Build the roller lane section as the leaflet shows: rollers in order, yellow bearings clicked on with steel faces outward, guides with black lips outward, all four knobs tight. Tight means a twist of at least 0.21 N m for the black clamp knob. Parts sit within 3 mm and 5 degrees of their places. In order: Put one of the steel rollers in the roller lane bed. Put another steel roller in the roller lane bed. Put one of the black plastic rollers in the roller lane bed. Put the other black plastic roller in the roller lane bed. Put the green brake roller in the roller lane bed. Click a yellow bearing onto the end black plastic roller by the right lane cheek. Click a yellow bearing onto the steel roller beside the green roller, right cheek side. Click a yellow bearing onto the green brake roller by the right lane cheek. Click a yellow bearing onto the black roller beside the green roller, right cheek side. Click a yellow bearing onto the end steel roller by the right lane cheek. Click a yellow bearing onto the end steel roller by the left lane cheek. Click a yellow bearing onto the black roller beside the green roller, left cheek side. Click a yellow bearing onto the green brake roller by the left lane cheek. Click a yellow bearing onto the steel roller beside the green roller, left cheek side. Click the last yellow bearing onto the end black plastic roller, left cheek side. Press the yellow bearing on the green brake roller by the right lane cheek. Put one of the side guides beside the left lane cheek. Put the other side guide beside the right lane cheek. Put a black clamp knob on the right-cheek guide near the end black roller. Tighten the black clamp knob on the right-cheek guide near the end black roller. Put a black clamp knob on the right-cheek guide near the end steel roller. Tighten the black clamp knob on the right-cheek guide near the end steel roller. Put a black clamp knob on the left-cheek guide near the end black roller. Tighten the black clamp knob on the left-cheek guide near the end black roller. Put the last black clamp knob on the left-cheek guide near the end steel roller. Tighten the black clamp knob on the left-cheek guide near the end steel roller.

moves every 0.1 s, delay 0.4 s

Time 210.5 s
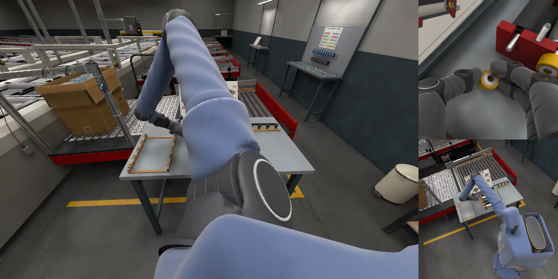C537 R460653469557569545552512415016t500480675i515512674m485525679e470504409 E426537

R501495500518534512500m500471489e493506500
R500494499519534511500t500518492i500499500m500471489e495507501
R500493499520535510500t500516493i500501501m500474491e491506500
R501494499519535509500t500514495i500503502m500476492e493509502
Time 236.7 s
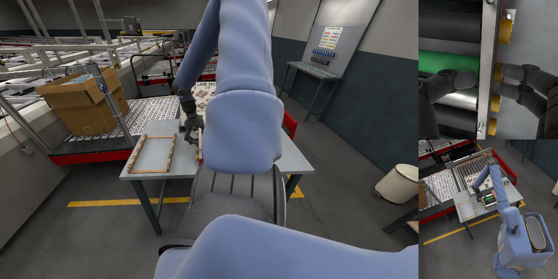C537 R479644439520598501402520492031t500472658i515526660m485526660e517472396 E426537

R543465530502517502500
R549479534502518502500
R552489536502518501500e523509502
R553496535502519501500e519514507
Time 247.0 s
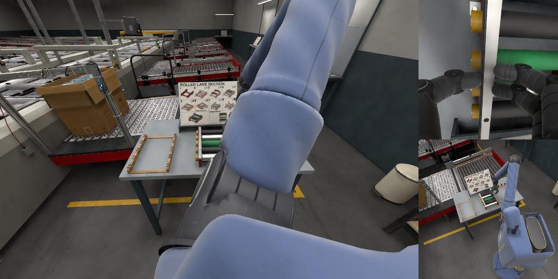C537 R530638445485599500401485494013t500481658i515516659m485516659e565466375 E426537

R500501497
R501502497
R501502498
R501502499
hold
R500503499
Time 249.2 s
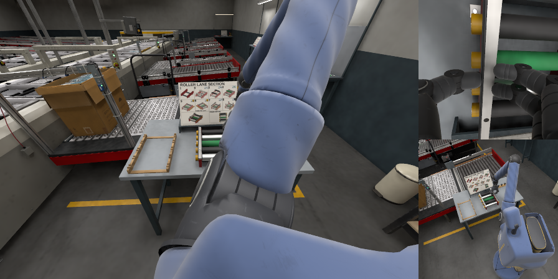C537 R530636444486599500401486494013t500480658i515516659m485516659e565465374 E426537

R499497498
R499497498
hold
hold
hold
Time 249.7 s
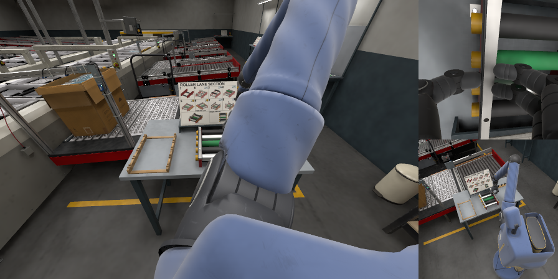C537 R530636444486599500401486494013t500480658i515516659m485516659e565465374 E426537

R501498500
R501499501500499500500
R501501501
R500503500
R500503499
R500503499
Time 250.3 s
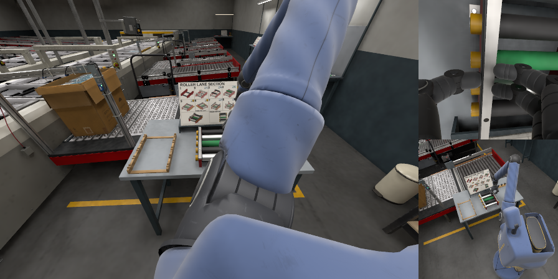C537 R530636444486599500401486494013t500480658i515516659m485516659e565464374 E426537

R500501500
R499500500
R498500499
R499500498
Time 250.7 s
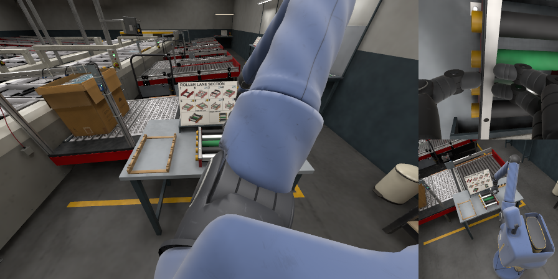C537 R530638445486599500401486493013t500480658i515516659m485516659e565466375 E426537

R500500497
hold
R501501497
R502501498
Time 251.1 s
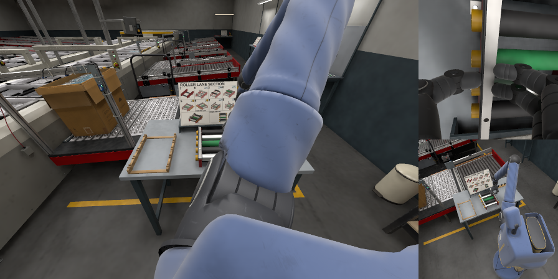C537 R530638445486599500401486493013t500480658i515516659m485516659e565466376 E426537

R502501499
hold
R500502499
R499504499
R499506499
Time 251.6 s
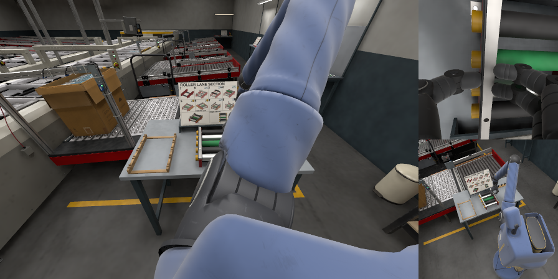C537 R530638445486599500401486493013t500480658i515516659m485516659e565466375 E426537

R500498499
Rt500516490i500488494
hold
hold
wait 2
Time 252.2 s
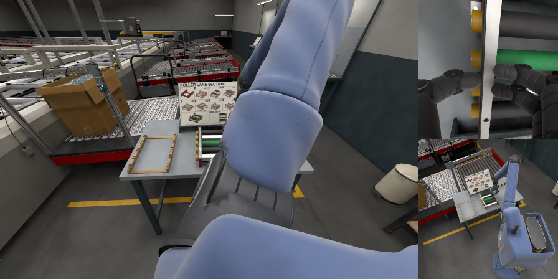C537 R530638446486599500401486493013t500480658i515516659m485516659e565466376 E426537

R499495497
R498491497500501500500
hold
R500495499
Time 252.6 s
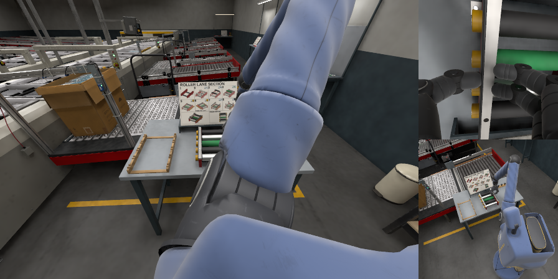C537 R530638445486599500401486493013t500480658i515516659m485516659e565466375 E426537

hold
R500498499
hold
R500498500500500501500
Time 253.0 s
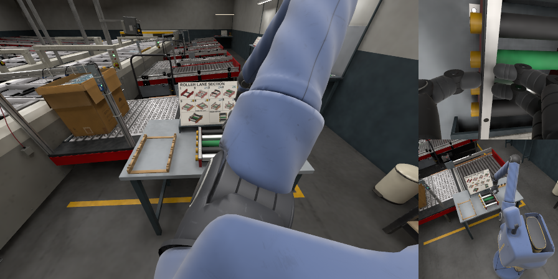C537 R530636444486599500401486494013t500480658i515516659m485516659e565465374 E426537

R501499501500499501500
R501502501
R500503500
R500503499
R500502499
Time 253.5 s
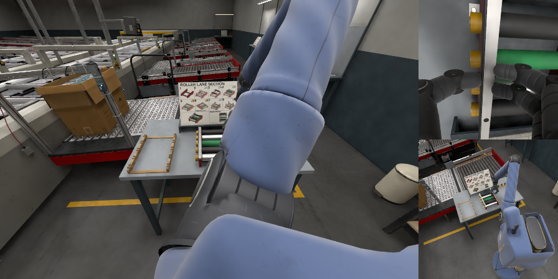C537 R530636445485599500401485494013t500480658i515516659m485516659e565465374 E426537

hold
R499500499
R499500498
hold
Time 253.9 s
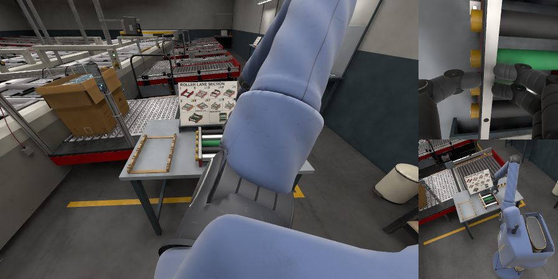C537 R530638445485599499401485493013t500480658i515516659m485516659e566466375 E426537

R500500497
R501500497
R502501498
R501501500
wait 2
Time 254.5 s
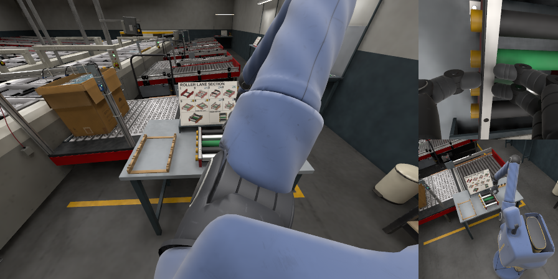C537 R530638445485599500401485493013t500480658i515516659m485516659e566466375 E426537

R500503499
R500505499
R500498499
hold
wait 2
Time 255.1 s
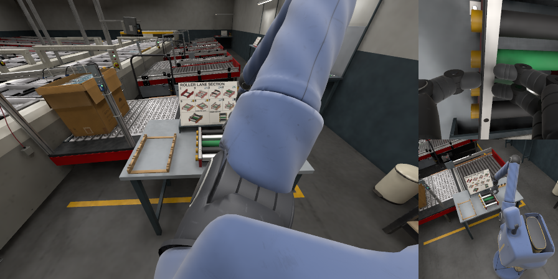C537 R530638446485599500401485493013t500480658i515516659m485516659e566467376 E426537

hold
hold
R500494498i500487493
R500491498500501500500
R500492499
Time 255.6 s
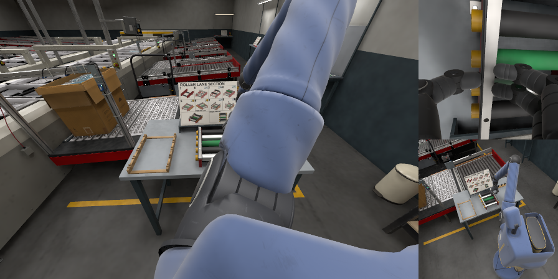C537 R530638445485599499401485493013t500480658i515516659m485516659e566466375 E426537

hold
hold
hold
hold
hold
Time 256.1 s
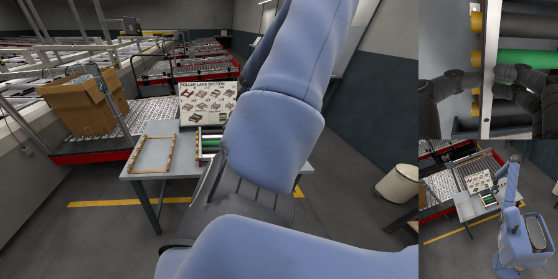C537 R530636445485599500401485494013t500480658i515516659m485516659e566465374 E426537

R500498497
R500499496
R500502496
R500503498
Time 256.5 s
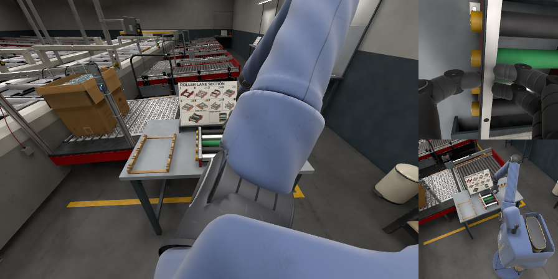C537 R530636445485599500401485494013t500480658i515516659m485516659e566465374 E426537

R500504499
R500502500
R499500500
hold
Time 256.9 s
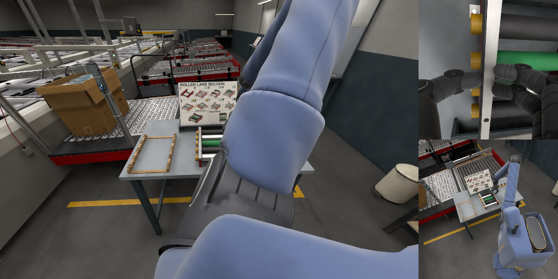C537 R530637444485599500401485494013t500480658i515516659m485516659e566465374 E426537

R499499498
R499499497
R500499497
hold
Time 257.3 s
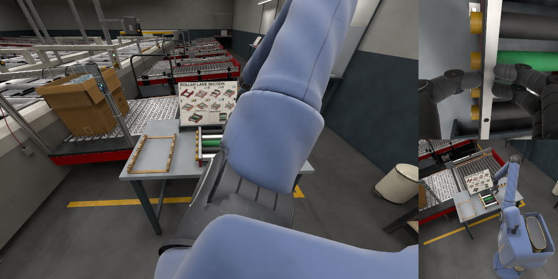C537 R530639444485599500401485494013t500480658i515516659m485516659e566467375 E426537

R502499498
R502499499
R501499500
R499499500
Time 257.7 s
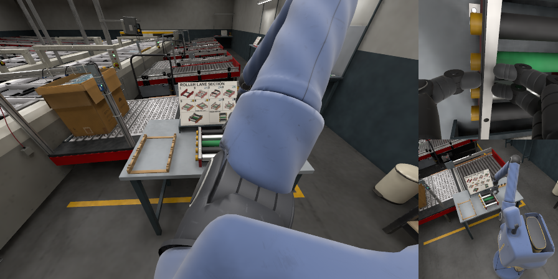C537 R530639444485599500401485494013t500480658i515516659m485516659e566467375 E426537

R499500499
R499501498
R499503498
R500504499
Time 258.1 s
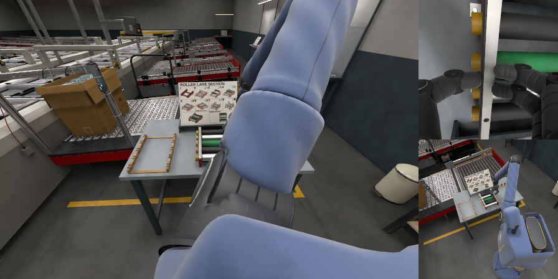C537 R531639444485599500401485494013t500480658i515516659m485516659e566467375 E426537

R500504499
R500503499
R500503499
R500504499
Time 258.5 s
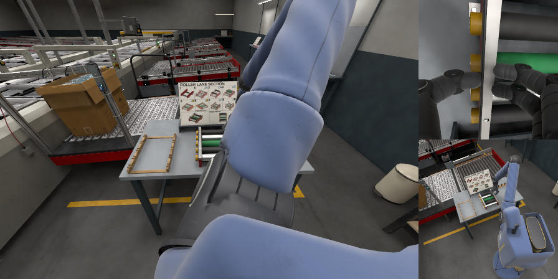C537 R530641444485599500401485494013t500480658i515516659m485516659e566468376 E426537

R500504499
R500503499
hold
hold
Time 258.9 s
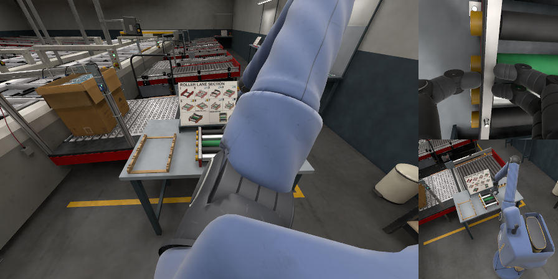C537 R530643444485599499401485494013t500480658i515516659m485516659e567469377 E426537

R500498499
hold
hold
hold
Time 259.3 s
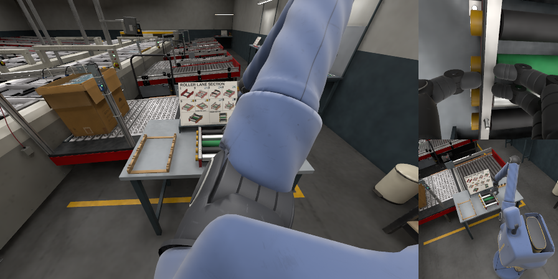C537 R530644444485599500401485494013t500480658i515516659m485516659e567470378 E426537

R500499499t500511494i500490495m500490495
R499500499t500503499i500497499m500497499
R499501499t500499500i500501500m500501500
Rt500498500i500503500m500503500
Rt500496500i500504500m500504500
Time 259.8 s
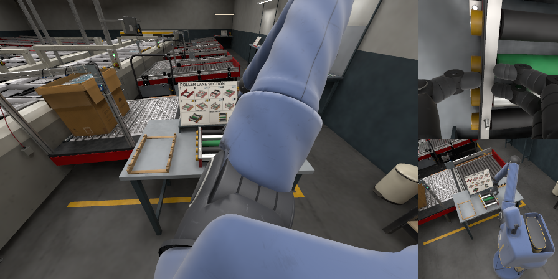C537 R530644444485599500401485494013t500480658i515516659m485516659e567470378 E426537

Rt500495500i500506501m500506501
Rt500492500i500509501m500509501
Rt500495501i500507501m500507501
Rt500496501
